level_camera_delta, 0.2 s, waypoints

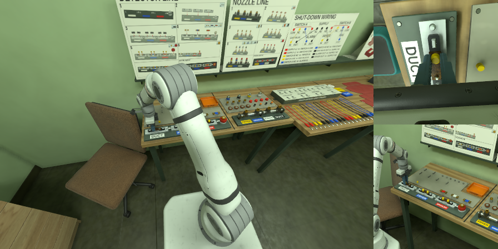R -215 596 541, 0 100 0, -20 0 98, 13. Camera 627, 0 72 69, 100 0 0

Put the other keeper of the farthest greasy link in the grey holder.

R501499499497500514487
